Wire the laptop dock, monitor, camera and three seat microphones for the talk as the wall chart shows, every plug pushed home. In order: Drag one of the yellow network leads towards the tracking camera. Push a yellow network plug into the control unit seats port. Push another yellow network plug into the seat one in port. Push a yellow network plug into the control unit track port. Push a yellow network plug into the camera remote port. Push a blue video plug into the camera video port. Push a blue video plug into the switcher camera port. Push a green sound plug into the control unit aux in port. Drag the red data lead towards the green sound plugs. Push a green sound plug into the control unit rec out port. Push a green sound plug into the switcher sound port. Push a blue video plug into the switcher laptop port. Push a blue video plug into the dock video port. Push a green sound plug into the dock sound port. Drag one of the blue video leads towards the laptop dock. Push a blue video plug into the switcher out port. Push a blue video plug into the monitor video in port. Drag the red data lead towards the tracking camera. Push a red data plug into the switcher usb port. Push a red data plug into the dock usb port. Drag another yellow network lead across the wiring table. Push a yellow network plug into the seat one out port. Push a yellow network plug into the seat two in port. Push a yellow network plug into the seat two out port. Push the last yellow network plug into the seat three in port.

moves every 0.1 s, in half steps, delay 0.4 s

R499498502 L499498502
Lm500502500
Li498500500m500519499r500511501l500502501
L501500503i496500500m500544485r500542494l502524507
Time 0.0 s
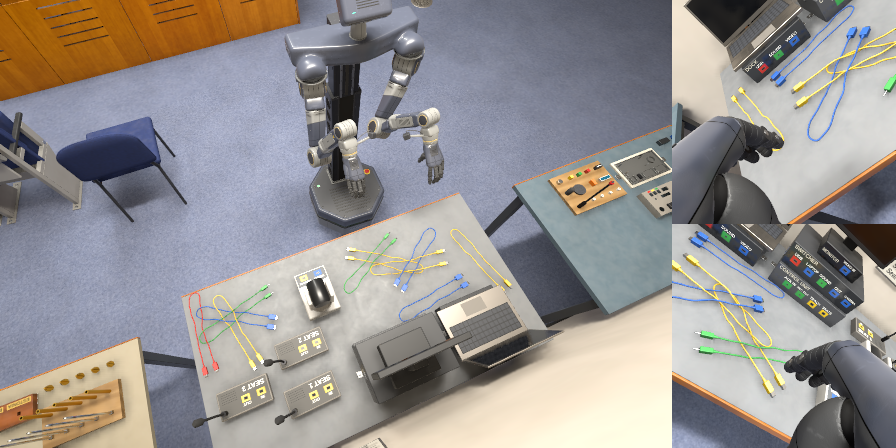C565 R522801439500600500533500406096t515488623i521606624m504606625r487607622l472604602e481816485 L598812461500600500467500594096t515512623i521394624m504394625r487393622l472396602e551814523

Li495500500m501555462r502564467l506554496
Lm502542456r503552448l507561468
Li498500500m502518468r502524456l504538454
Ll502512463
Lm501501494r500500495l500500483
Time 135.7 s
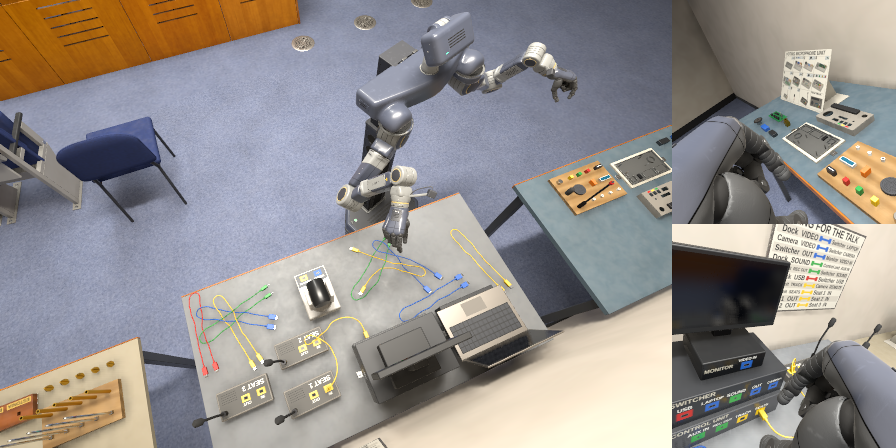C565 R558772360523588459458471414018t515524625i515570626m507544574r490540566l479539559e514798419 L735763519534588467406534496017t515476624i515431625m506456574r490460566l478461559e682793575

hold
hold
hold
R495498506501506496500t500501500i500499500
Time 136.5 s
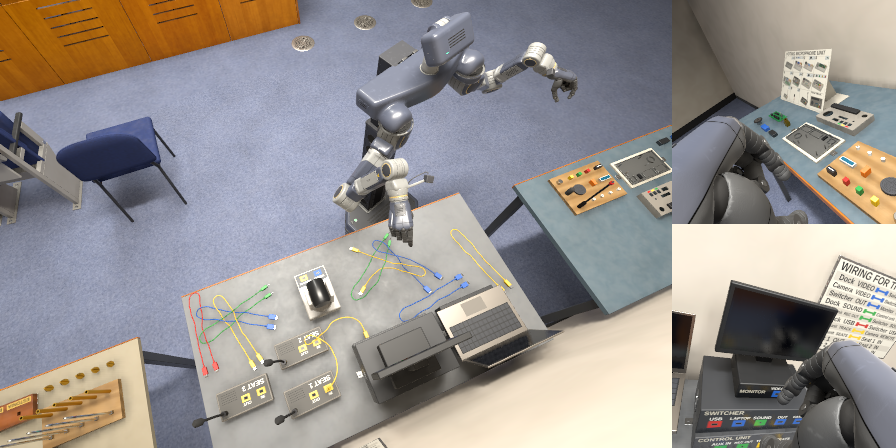C565 R562762360530588464487466407018t515524625i515570626m507544574r490540566l479539559e511792417 L735763519534588467406534496017t515476624i515431625m506456574r490460566l478461559e683793575

R489544506504532487500
R482562505505540486500e514544529
R479576502505546483500e519554542
R476590500505550483500e529564554
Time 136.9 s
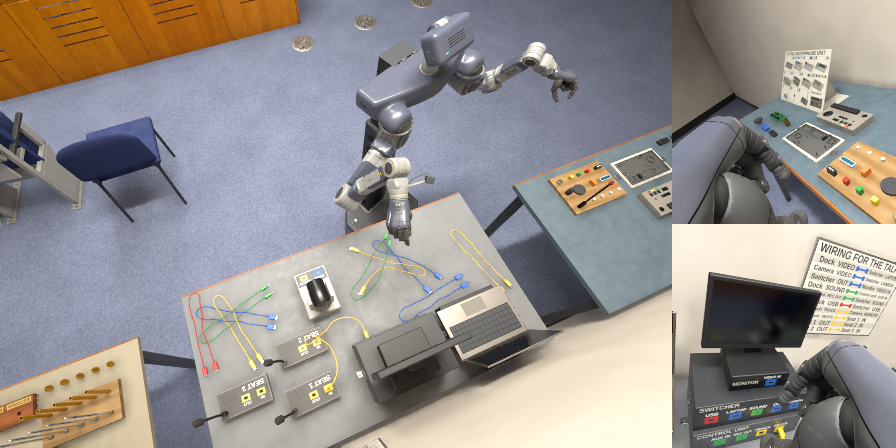C565 R561765362531587462471470409016t515525625i515569626m507544574r490540566l479539559e512794417 L735763519534588467406534496017t515476624i515431625m506456574r490460566l478461559e683793575

R474598498505552483500e537568561
R471602496502552483500e543564566
R470604494502554483500e544558564
R470604491502554486500e545548560
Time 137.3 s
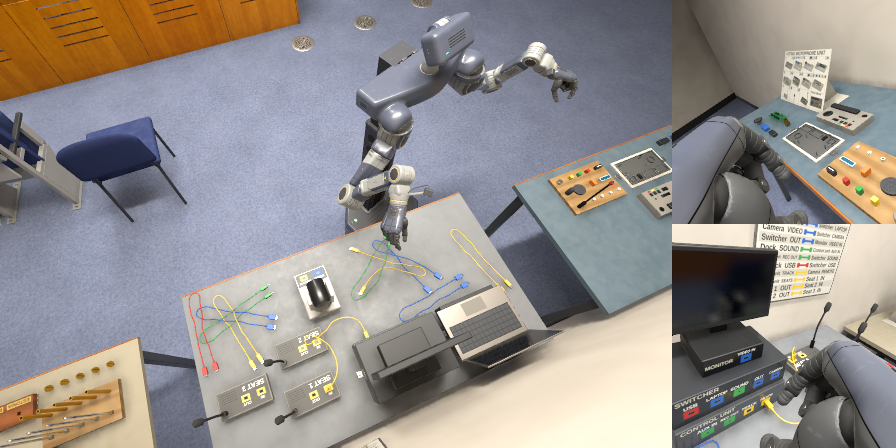C565 R557779362528585455442478422016t515525625i515569626m507544574r490540566l479539559e515803423 L735762519534588467406534496017t515476624i515431625m506456574r490460566l478461559e683793575

R470604489501554487500e545536552
R470602489499554489500e540526539
R470600489498556490500e534518523
R471598487497556492500e526510504
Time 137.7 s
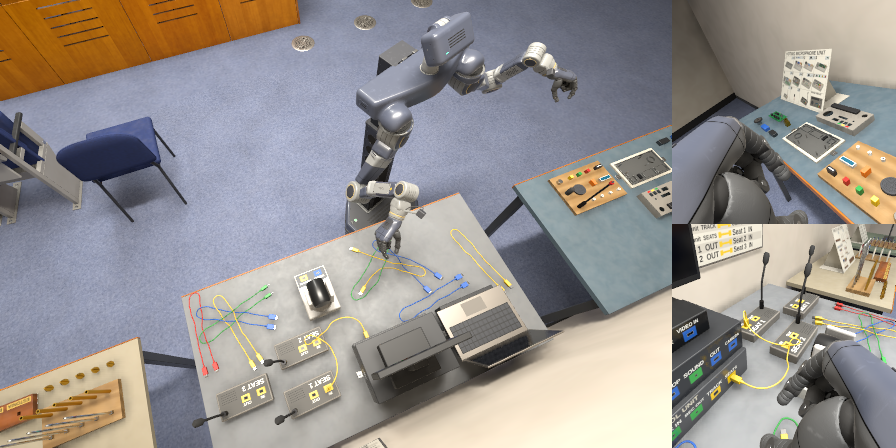C565 R551802361520583448414490451016t515525625i515569626m507544574r490540566l479539559e524818438 L735763519534588467406534496017t515476624i515431625m506456574r490460566l478461559e683793575

R471596484497556494500e516502488
R472590486496556496500e514496472
R475584486494556497500e512490460
R477580487496554499500e513486453
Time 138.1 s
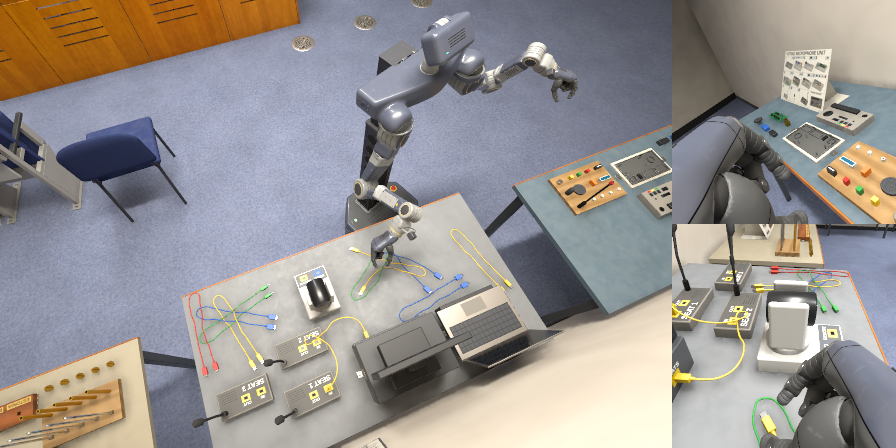C565 R544824358504581442401497490016t515525625i515569626m507544574r490540566l479539559e533824446 L735763519534588467406534496017t515476624i515431625m506456574r490460566l478461559e682793575

R481574488497548500500e516484450
R487560494497538500500
R491544498500526500500
R494524500500512500500
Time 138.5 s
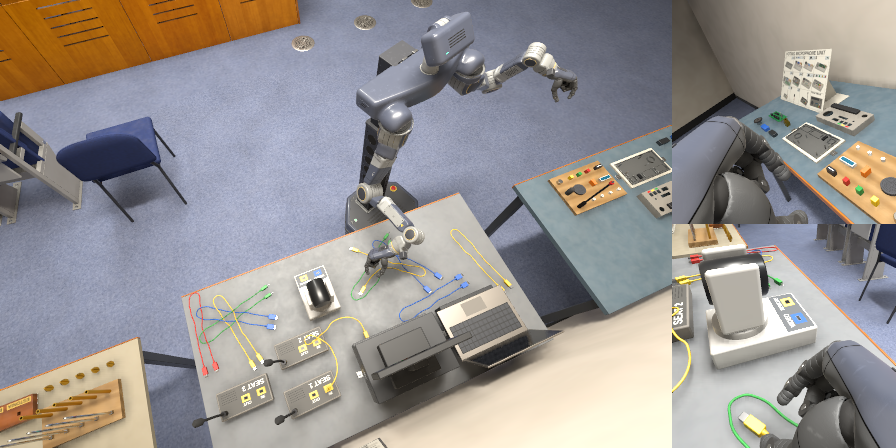C565 R538844354481579442405500531016t515525625i515569626m507544574r490540566l479539559e537823442 L735763519534588467406534496017t515476624i515431625m506456574r490460566l478461559e682793575

hold
R497500503
hold
R499496501t500499500
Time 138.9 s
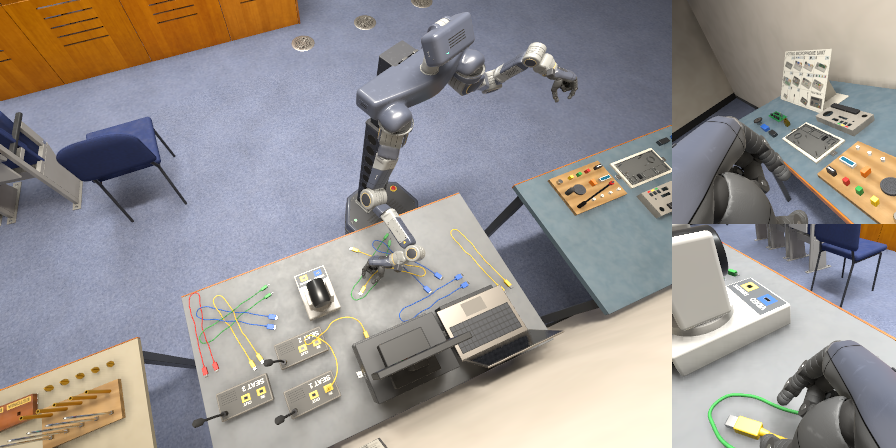C565 R535856353467579448415500553016t515525625i515569626m507544574r490540566l479539559e540821433 L735763519534588467406534496017t515476624i515431625m506456574r490460566l478461559e682793575

R500478503501492499500
R500456503503480500500
R506436505506466503500
R512420505507456504500e477504525
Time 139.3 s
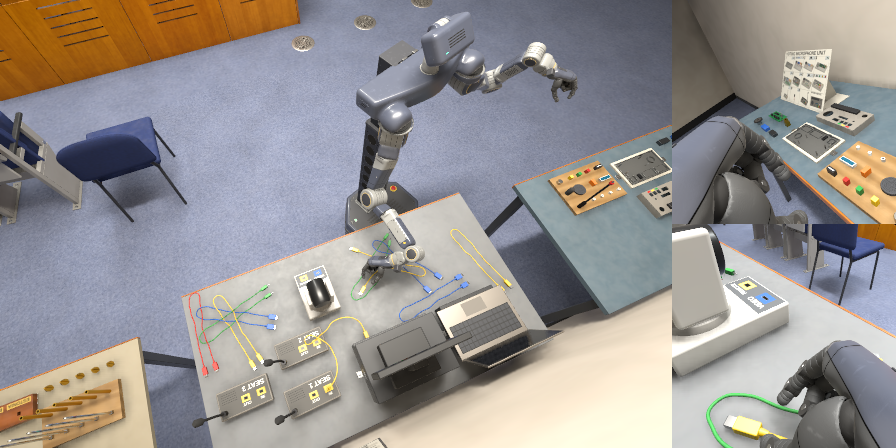C565 R535856353467579448416500553016t515525625i515569626m507544574r490540566l479539559e540821433 L735763519534588467406534496017t515476624i515431625m506456574r490460566l478461559e682793575

R517410508509450505500e475502521
R520404508509448508500e475500515
R522402509508446510500e475496507
R523402507508446510500e473490497
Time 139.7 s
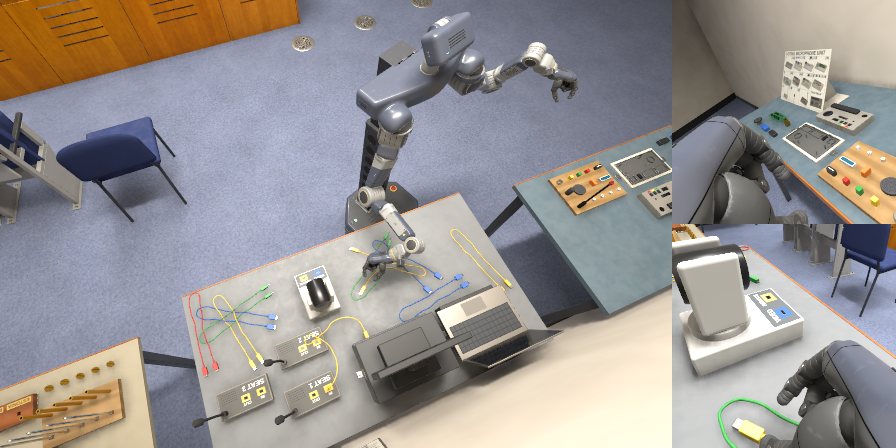C565 R537843353479580445405497532017t515524625i515569626m507544574r490540566l479539559e537822438 L735763519534588467406534496017t515476624i515431625m506456574r490460566l478461559e682793575

R524402509508446510500e471484484
R524402509506446511500e469478475
R524402509505446513500e466470466
R524402509503446514500e464464459
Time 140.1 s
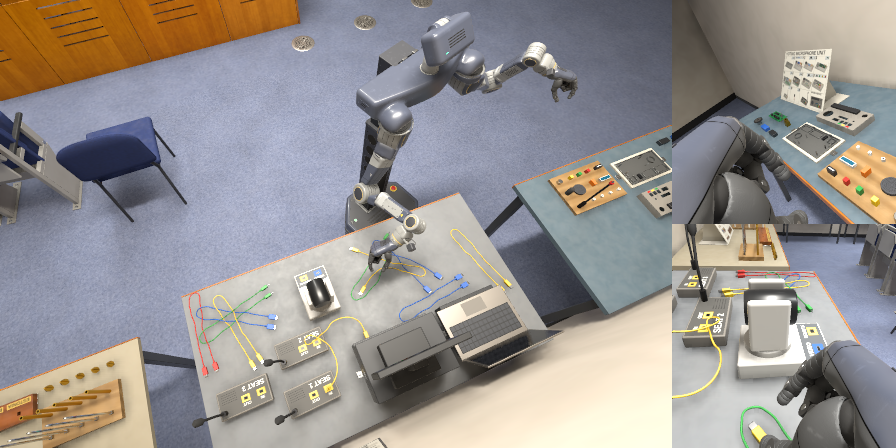C565 R542825355494583444400491498017t515524625i515569626m507544574r490540566l479539559e533822440 L735763519534588467406534496017t515476624i515431625m506456574r490460566l478461559e682793575

R524404506502446513500e465458455
R526406507502446513500e467452453
R524408509499446513500e467448456
R523412507499446513500
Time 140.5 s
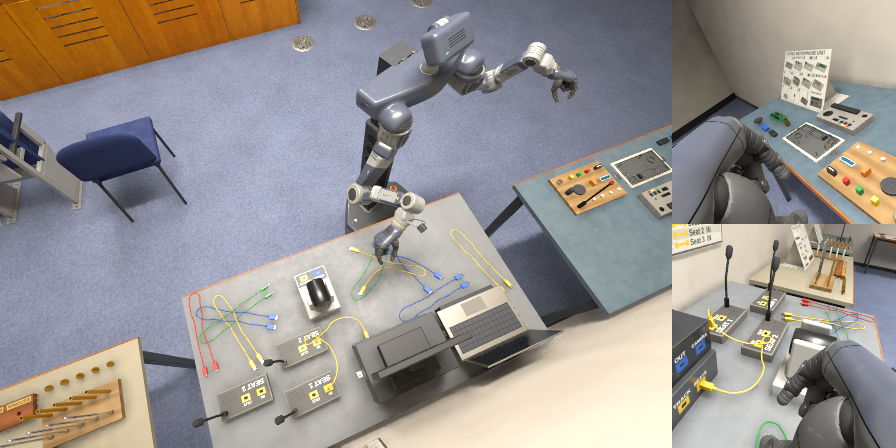C565 R549803357508585449411484458017t515524625i515569626m507544574r490540566l479539559e526817435 L735763519534588467406534496017t515476624i515431625m506456574r490460566l478461559e683793575

R522418506498446511500
R523422507495446512500
R520430508495448512500
R516442506493452510500e478462488
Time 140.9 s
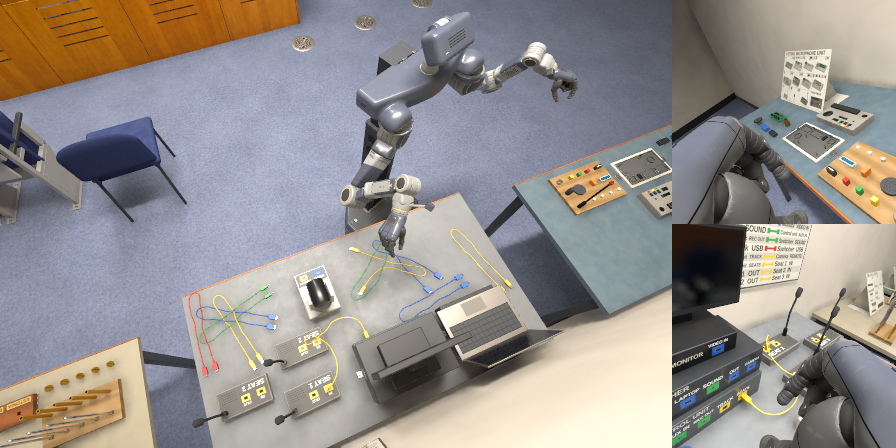C565 R555783358519587455436476427017t515524625i515569626m507544574r490540566l479539559e518807425 L735763519534588467406534496017t515476624i515431625m506456574r490460566l478461559e682793575

R510460504493464507500
R503476503496476504500
R500488503497488503500
R500496503499496501500
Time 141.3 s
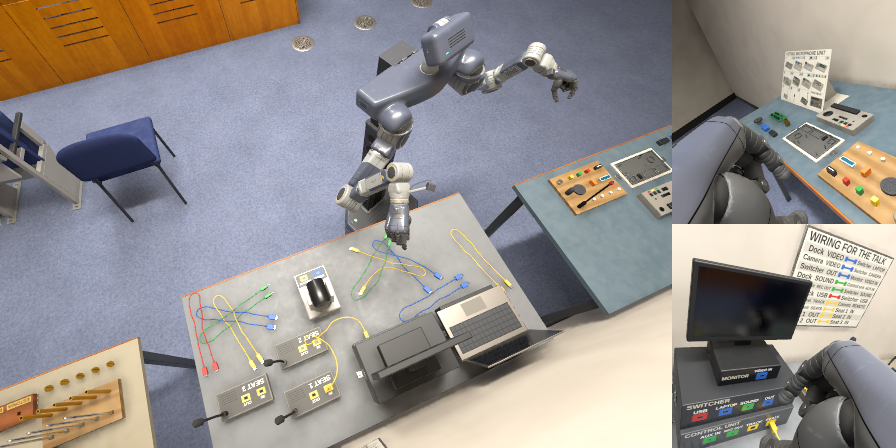C565 R561766360528588462476468408017t515524625i515569626m507544574r490540566l479539559e512795418 L735763519534588467406534496017t515476624i515431625m506456574r490460566l478461559e683793575

hold
hold
R480508492501506496500t500501500
R461520483500512492500
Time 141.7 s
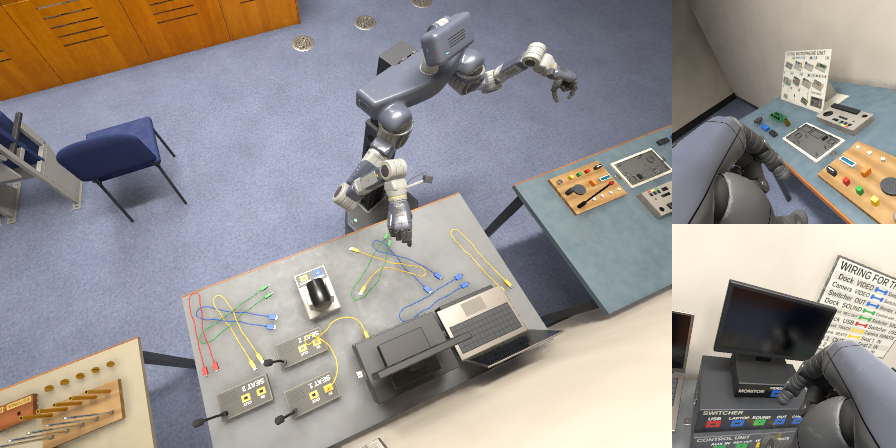C565 R561762360530588464488466407017t515524625i515569626m507544574r490540566l479539559e511793418 L735763519534588467406534496017t515476624i515431625m506456574r490460566l478461559e682793575

R455540481502522486500
R457558482505534483500
R465568487505546483500e523552537
R474568496505554483500e528546531
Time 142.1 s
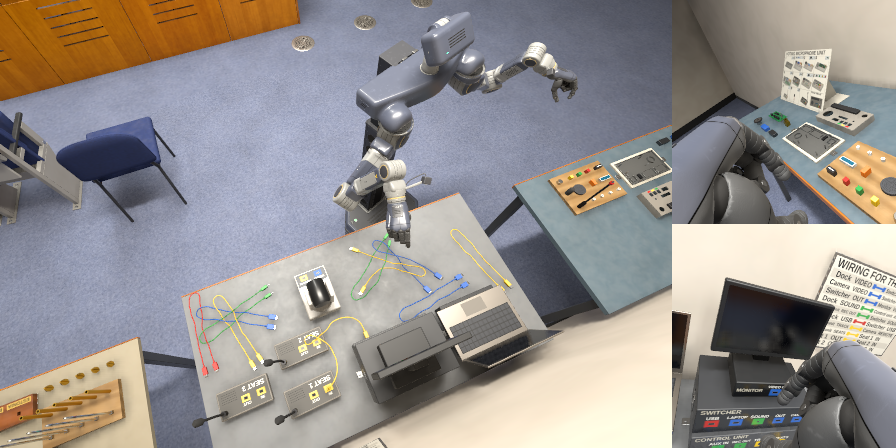C565 R559764359530588463485466407017t515524625i515569626m507544574r490540566l479539559e511794418 L735763519534588467406534496017t515476624i515431625m506456574r490460566l478461559e682793575

R480568501505556486500e535544527
R482572502505556486500e541542526
R480574504504556484500e542540528
R480576507502556486500e542538528
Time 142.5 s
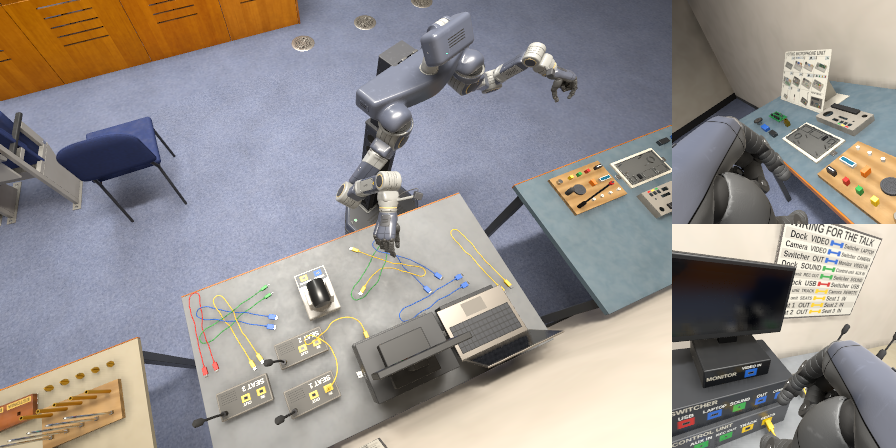C565 R551776355530585457456473415016t515525625i515569626m507544574r490540566l479539559e514805427 L735763519534588467406534496017t515476624i515431625m506456574r490460566l478461559e683793575

R480580507502556489500e541534529
R482584505502556489500e541528529
R480588504499558489500e540524528
R480592504499558489500e535522524
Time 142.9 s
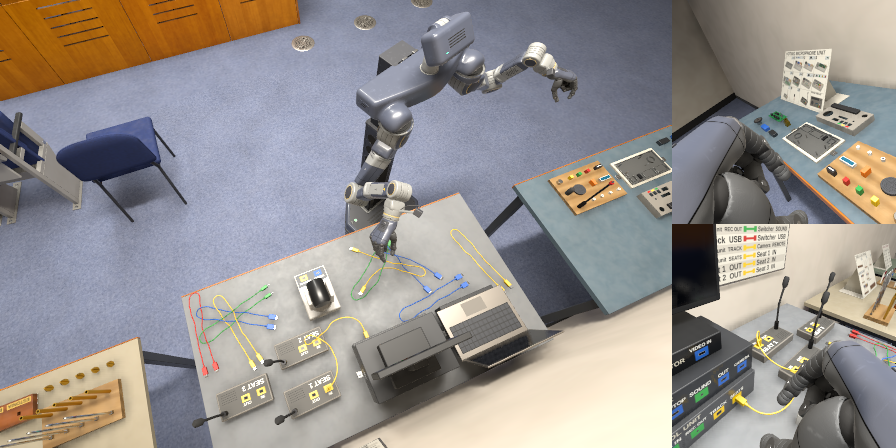C565 R547792355521584449422483440016t515525625i515569626m507544574r490540566l479539559e522814433 L735763519534588467406534496017t515476624i515431625m506456574r490460566l478461559e682793575

R479596502498558490500e531516517
R476600500497558492500e526510507
R477606495494558495500e521506498
R478610491493556496500e519500485
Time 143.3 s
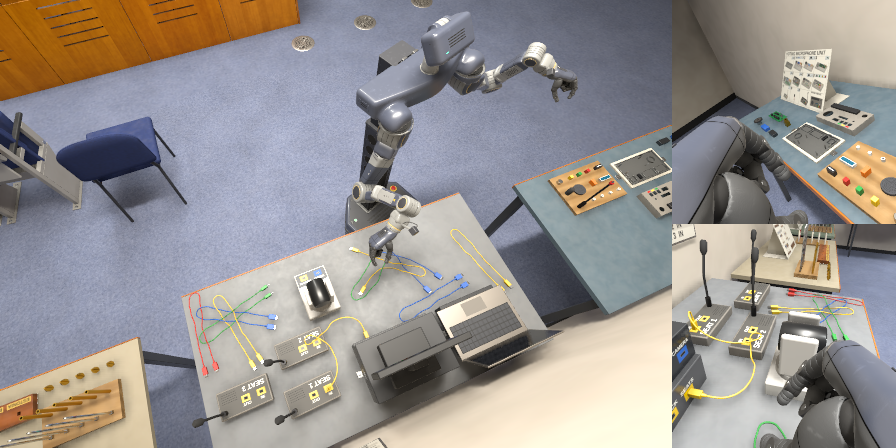C565 R542811356505583444403491478016t515525625i515569626m507544574r490540566l479539559e531821440 L735763519534588467406534496017t515476624i515431625m506456574r490460566l478461559e682793575

R483608489493554496500e519494474
R488602489493550496500e520490464
R495582493494538497500e518490465
R501558496497524497500
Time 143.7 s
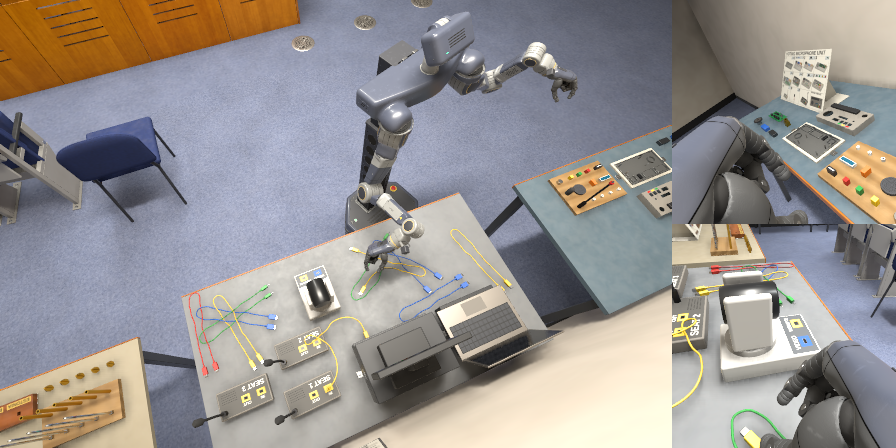C565 R537834355485581444402496521016t515525625i515569626m507544574r490540566l479539559e537824442 L735763519534588467406534496017t515476624i515431625m506456574r490460566l478461559e682793575

R501528499499512499500
R500508500
R499500501
hold
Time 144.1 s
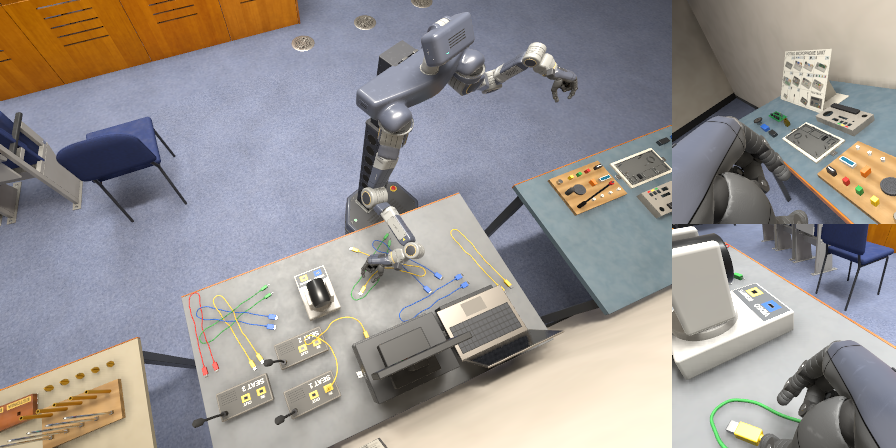C565 R535854353468579448414499551016t515525625i515569626m507544574r490540566l479539559e541822435 L735763519534588467406534496017t515476624i515431625m506456574r490460566l478461559e682793575

R499494501500498500500t500499500
R496476502500492500500
R492452503500484500500
R489430506501470499500
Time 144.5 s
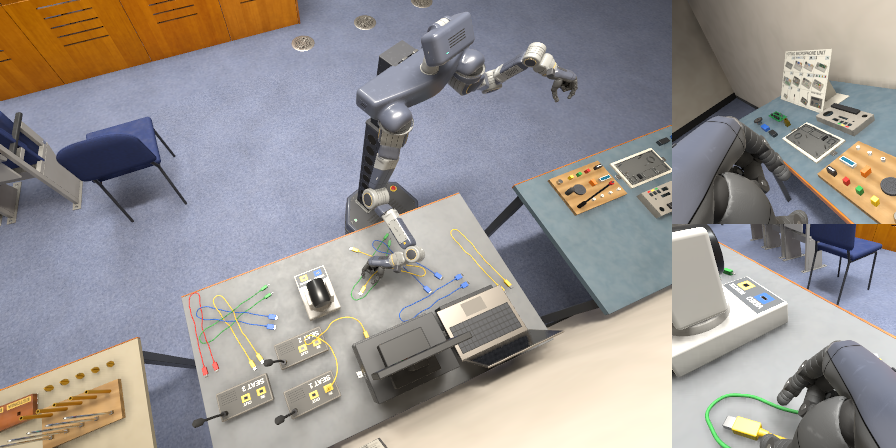C565 R535856353467579448416500554016t515525625i515569626m507544574r490540566l479539559e543821433 L735763519534588467406534496017t515476624i515431625m506456574r490460566l478461559e682793575

R489416509503456500500
R491408510504448504500e477512546
R496404510506444505500e478506536
R502404510507444507500e481502524
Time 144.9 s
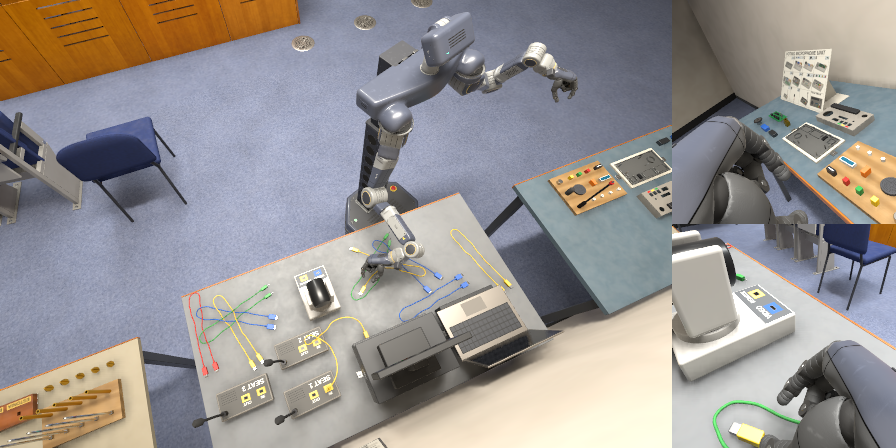C565 R535849353472579446411500546017t515524625i515569626m507544574r490540566l479539559e541822436 L735763519534588467406534496017t515476624i515431625m506456574r490460566l478461559e682793575

R506406508508444510500e481498509
R510406507506444511500e474492496
R512404508505444513500
R516404509505444513500
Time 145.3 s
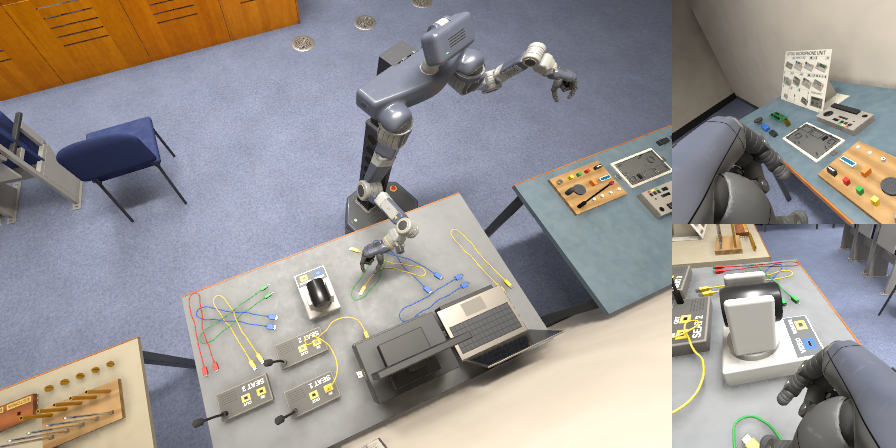C565 R534829355492581442400497509017t515524625i515569626m507544574r490540566l479539559e537824445 L735763519534588467406534496017t515476624i515431625m506456574r490460566l478461559e682793575

R522408509503446514500
R526408507502446515500e451460453
R527410506501444514500e448452447
R531412507501444514500e454448447
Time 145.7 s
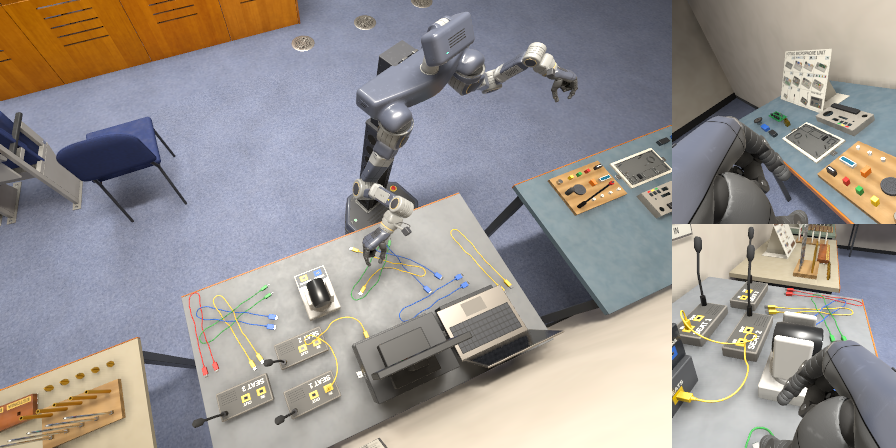C565 R538808357509584446406489467017t515524625i515569626m507544574r490540566l479539559e532823445 L735763519534588467406534496017t515476624i515431625m506456574r490460566l478461559e682793575

R536416508498446514500e461444448
R540418507496446513500
R543422506495444514500
R544430505494446513500
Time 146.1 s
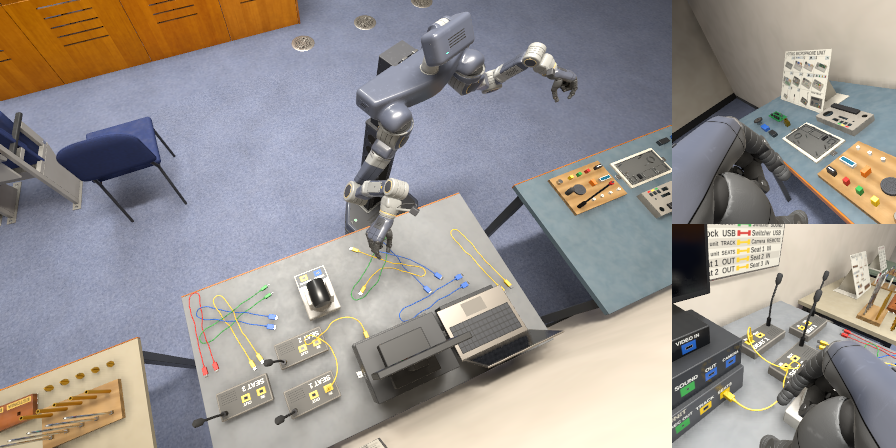C565 R544789358521586454429480432017t515524625i515569626m507544574r490540566l479539559e522815435 L735763519534588467406534496017t515476624i515431625m506456574r490460566l478461559e682793575

R543440504492452512500
R537454504493466510500
R529470504493480507500
R516484504
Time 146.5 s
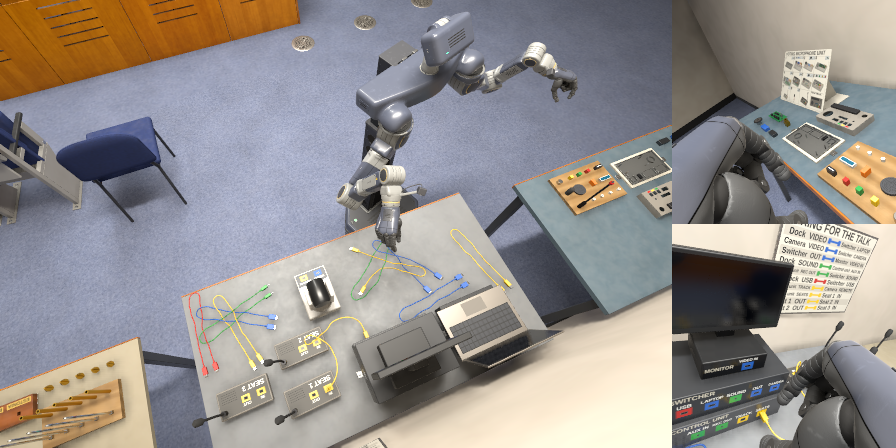C565 R555770360529588462469471409017t515524625i515569626m507544574r490540566l479539559e513800421 L735763519534588467406534496017t515476624i515431625m506456574r490460566l478461559e682793575

hold
R497500503500500500500
hold
R499504501501500499500t500501500e496500504
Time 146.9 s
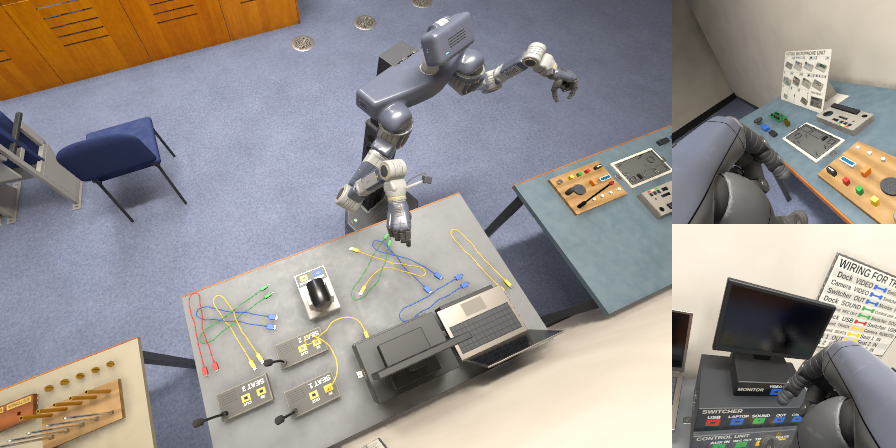C565 R561763360530588464488466407017t515524625i515569626m507544574r490540566l479539559e513795417 L735763519534588467406534496017t515476624i515431625m506456574r490460566l478461559e683793575

R507522498503502494500e503516511
R514544497504508490500e517536520
R514574494508524485500e531558531
R508596491511540483500e542570543
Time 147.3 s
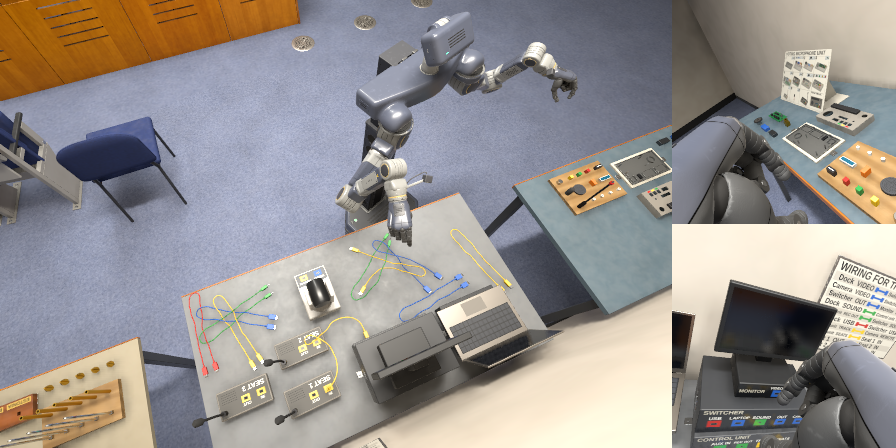C565 R561763361530588464488466407017t515524625i515569626m507544574r490540566l479539559e513795417 L735763519534588467406534496017t515476624i515431625m506456574r490460566l478461559e683793575

R497604492509550481500e545572555
R483602492511554483500e545566560
R470598491509554484500e542554557
R463594490509554487500e539544552
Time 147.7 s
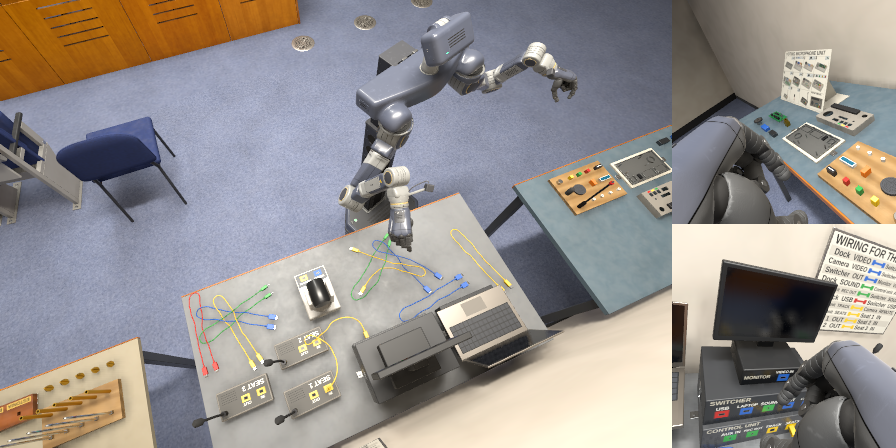C565 R564775359533587464473472408016t515525625i515569626m507544574r490540566l479539559e516802421 L735763519534588467406534496017t515476624i515431625m506456574r490460566l478461559e683793575

R457590491509556487500e535534542
R453586489508556488500
R450582490508556491500
R450576490507556493500
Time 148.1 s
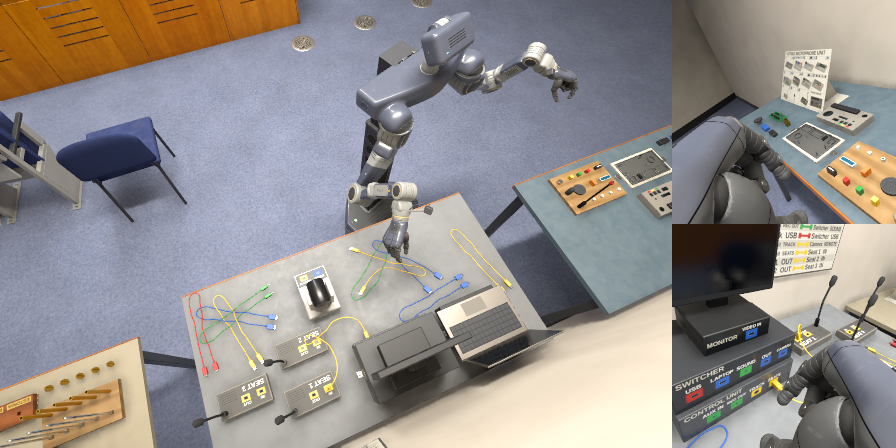C565 R560797357529586458437484424016t515525625i515569626m507544574r490540566l479539559e526816434 L735763519534588467406534496017t515476624i515431625m506456574r490460566l478461559e682793575

R451572488505556494500
R454570488505558494500e508496485
R457568488503558494500e505492477
R460564488500558497500
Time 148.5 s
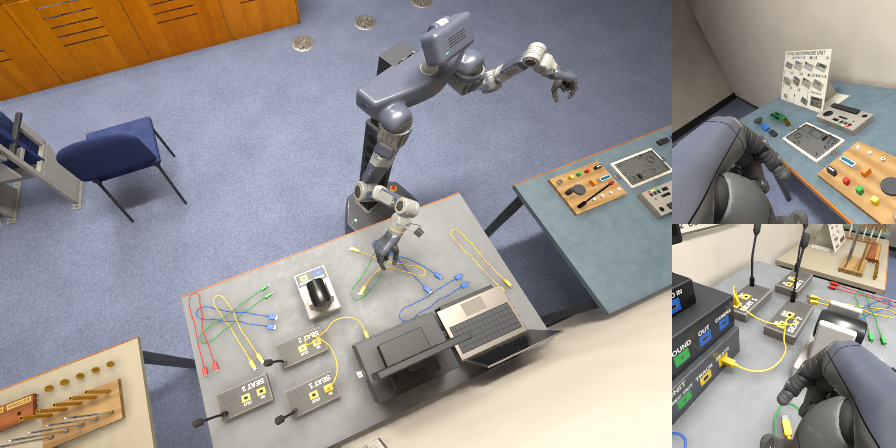C565 R550816354517587453410494456016t515525625i515569626m507544574r490540566l479539559e533823442 L735763519534588467406534496017t515476624i515431625m506456574r490460566l478461559e683793575

R464566489499558499500
R471566490499556499500
R481570497499554499500
R490572502497550500500
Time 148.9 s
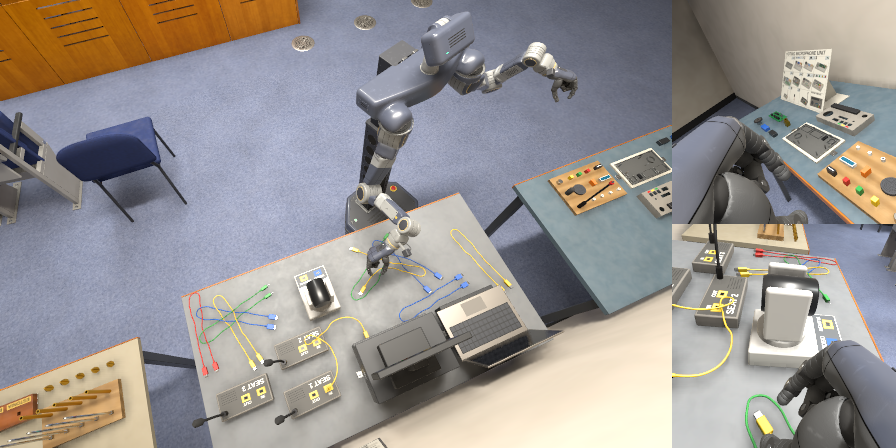C565 R540831351500588452400499498016t515525625i515569626m507544574r490540566l479539559e536822440 L735763519534588467406534496017t515476624i515431625m506456574r490460566l478461559e682793575

R498564509497540500500
R502546513499526499500
R503526511500512500500
R500508506
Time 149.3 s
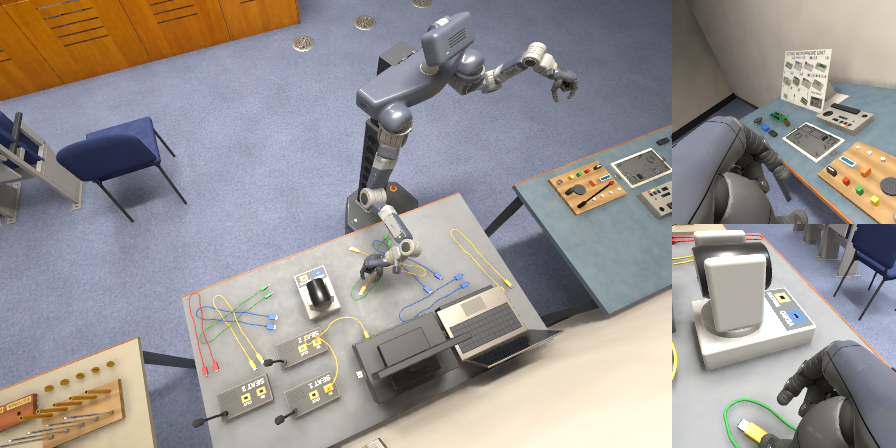C565 R534846350481587455408500539016t515525625i515569626m507544574r490540566l479539559e540820433 L735763519534588467406534496017t515476624i515431625m506456574r490460566l478461559e682793575

hold
hold
R490476496499490499500t500499500e483500504
R481450491499478499500
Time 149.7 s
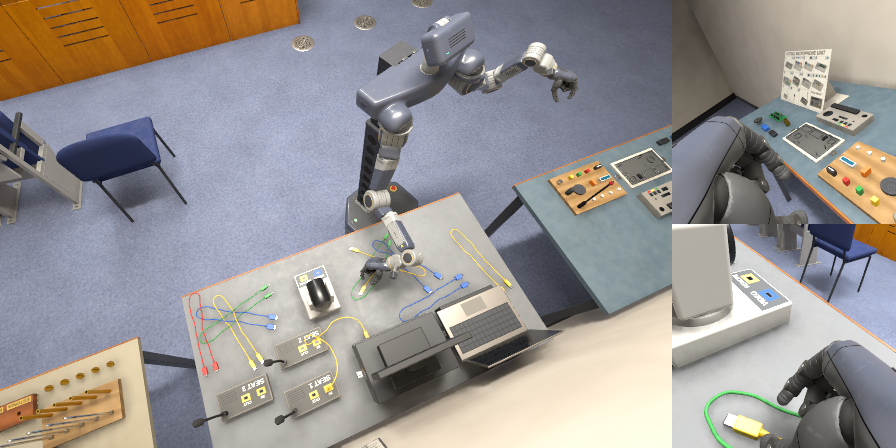C565 R534855351473587458415500553016t515525625i515569626m507544574r490540566l479539559e543820430 L735763519534588467406534496017t515476624i515431625m506456574r490460566l478461559e682793575

R478430488497464500500
R484420485494452503500
R491414486493446507500
R498416487496444510500
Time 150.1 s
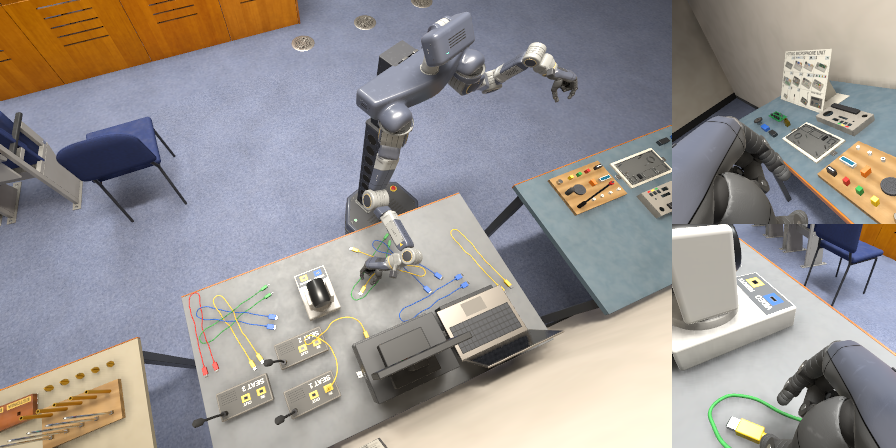C565 R533851351476586456413500549017t515525625i515569626m507544574r490540566l479539559e542820430 L735763519534588467406534496017t515476624i515431625m506456574r490460566l478461559e682793575

R502416489496444513500e474502522
R507418493495444514500e473500521
R510418498496444516500
R516418501496444516500
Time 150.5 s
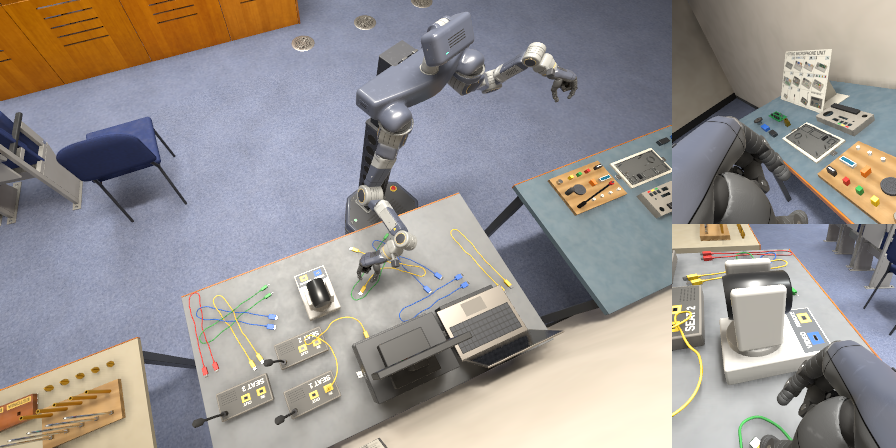C565 R531834347491584447401498515017t515524625i515569626m507544574r490540566l479539559e537821437 L735763519534588467406534496017t515476624i515431625m506456574r490460566l478461559e682793575

R520416505496444516500
R523414507497444519500e466486496
R529412510497444519500e458476484
R533412514499444518500e456468474
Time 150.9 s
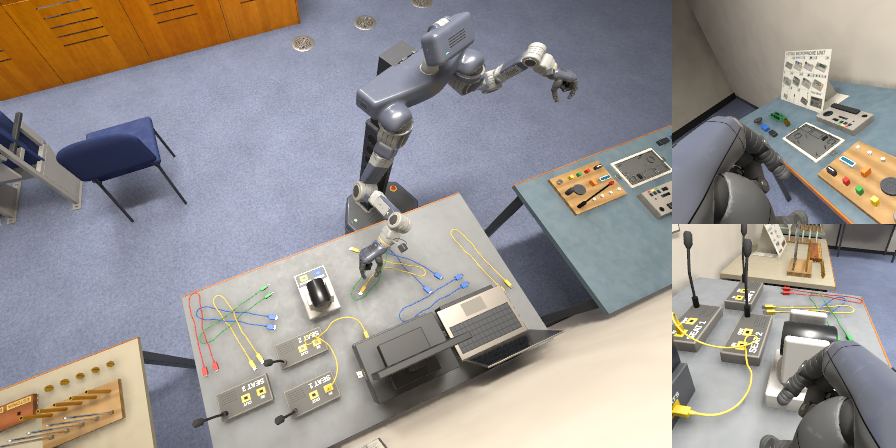C565 R534816346505583444404487473017t515524625i515569626m507544574r490540566l479539559e531822441 L735763519534588467406534496017t515476624i515431625m506456574r490460566l478461559e682793575

R539410517499444518500e453458463
R545408519498444517500e450448454
R552406523499444516500e452438446
R558402528501446514500e459426438
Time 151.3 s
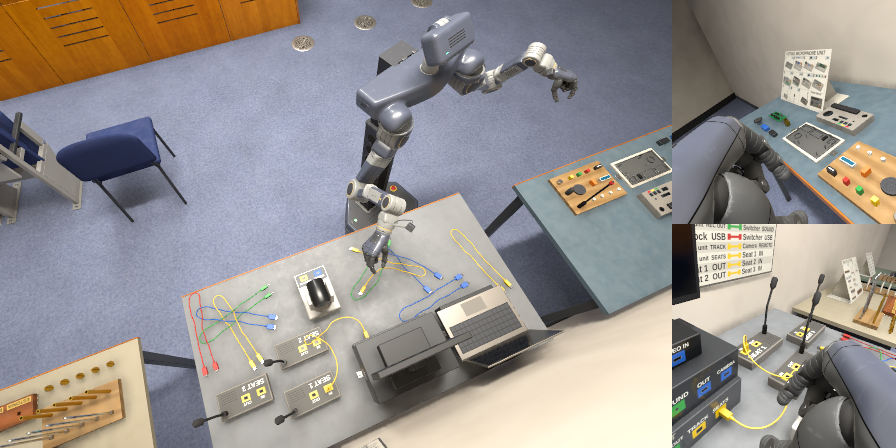C565 R540797347517583447426475437017t515524625i515569626m507544574r490540566l479539559e525819440 L735763519534588467406534496017t515476624i515431625m506456574r490460566l478461559e683793575

R561406531501448511500e472422436
R558418534502454510500e480428441
R535446532502474507500
R511476529
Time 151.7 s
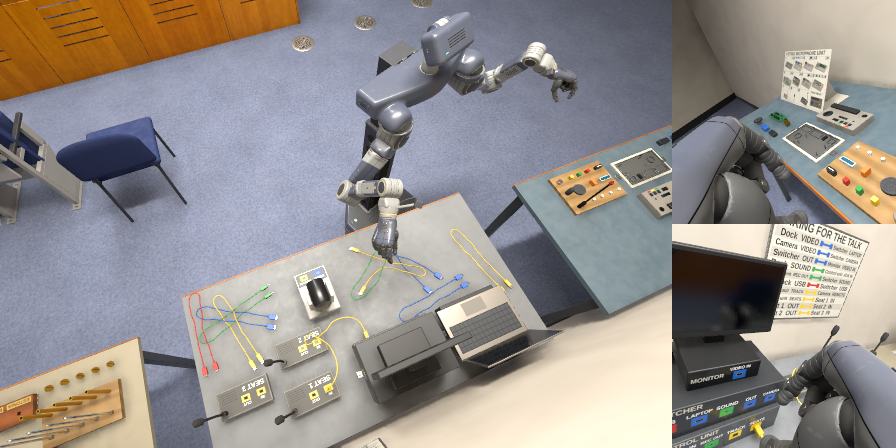C565 R553774353527586457466466412017t515524625i515569626m507544574r490540566l479539559e512803427 L735762519534588467406534496017t515476624i515431625m506456574r490460566l478461559e682793575

R499494518500498500500
R496498507
R497500503
hold
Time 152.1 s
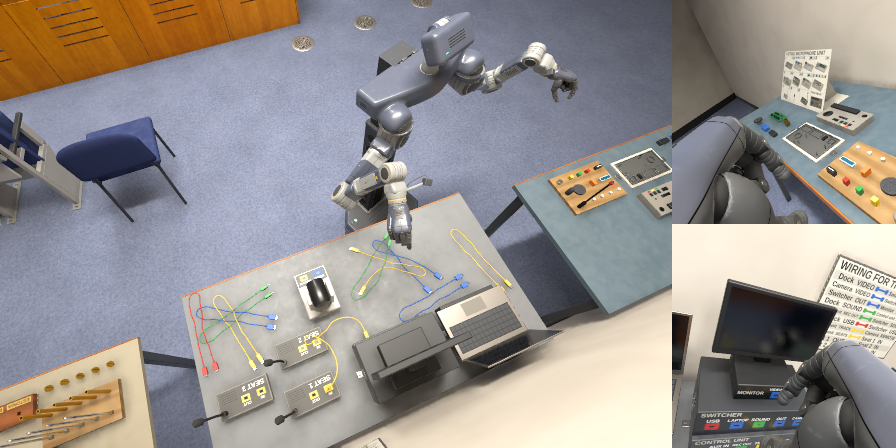C565 R561763359530588464488466407017t515524625i515569626m507544574r490540566l479539559e509793418 L735763519534588467406534496017t515476624i515431625m506456574r490460566l478461559e682793575

R497502497t500501500
R488508484503504497500
R479520470504510496500
R474538466505526494500
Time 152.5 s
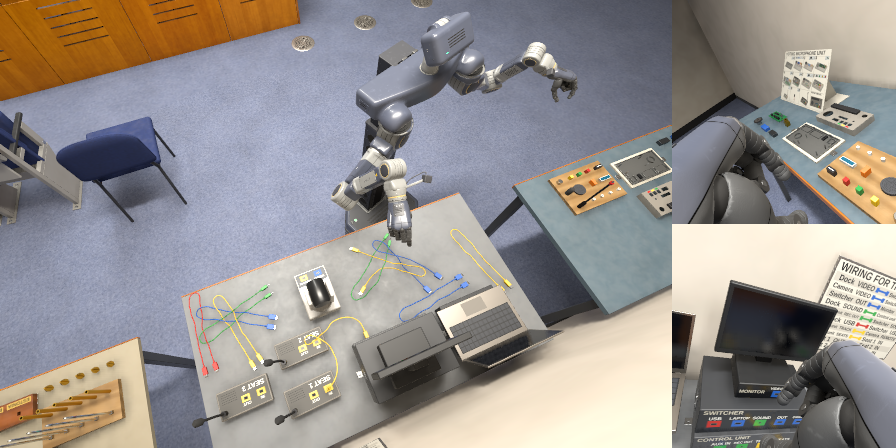C565 R561762360530588464488466407017t515524625i515569626m507544574r490540566l479539559e509792418 L735763519534588467406534496017t515476624i515431625m506456574r490460566l478461559e683793575

R474556469505542491500
R476570476505550491500e522538517
R476580481505554491500e525540520
R477586487505558491500e529544521
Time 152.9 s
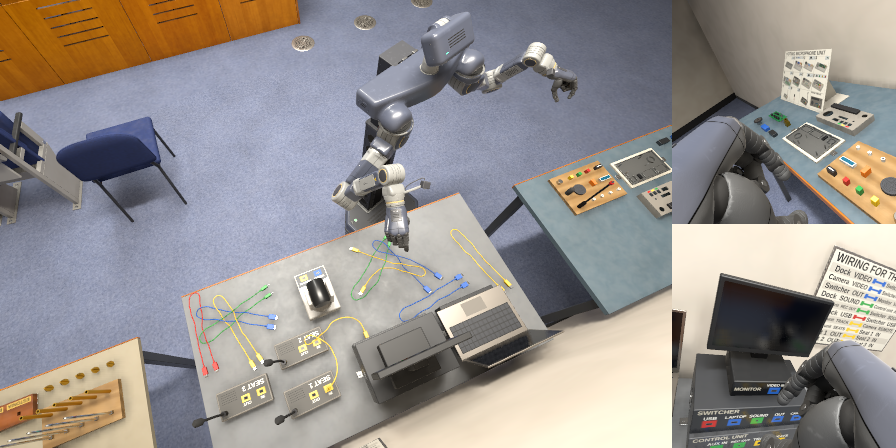C565 R558766356530588464482468407016t515525625i515569626m507544574r490540566l479539559e510794419 L735763519534588467406534496017t515476624i515431625m506456574r490460566l478461559e683793575

R476592491505558491500e534544523
R476596494502556491500e537544525
R474598496502558491500e538542527
R474600498502558491500e539536525
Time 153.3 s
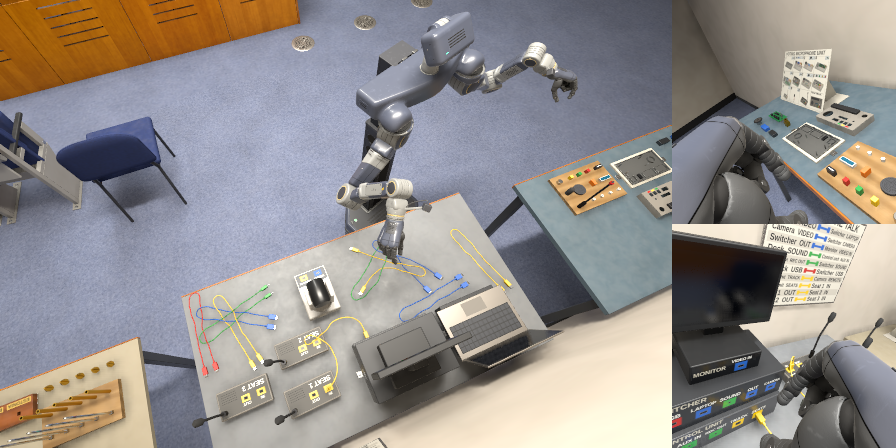C565 R553782350521588458446475419016t515525625i515569626m507544574r490540566l479539559e514802423 L735763519534588467406534496017t515476624i515431625m506456574r490460566l478461559e682793575

R473602500501556490500e538532524
R473604503501556490500e536528520
R472602504500558492500e535522513
R473602505500558492500e533516506
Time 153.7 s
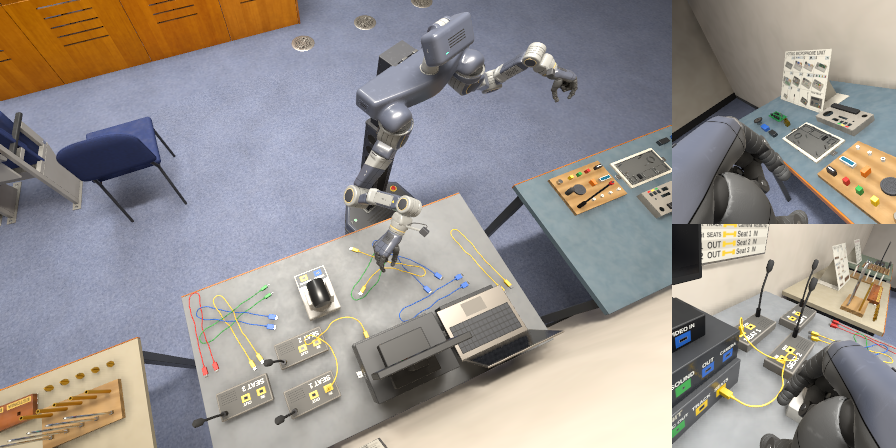C565 R547803348509588454416482449016t515525625i515569626m507544574r490540566l479539559e522812429 L735762519534588467406534496017t515476624i515431625m506456574r490460566l478461559e683793575

R472600507498558490500e530510500
R472596507497556492500e528504493
R473592508495556493500e526500486
R476580508494554492500
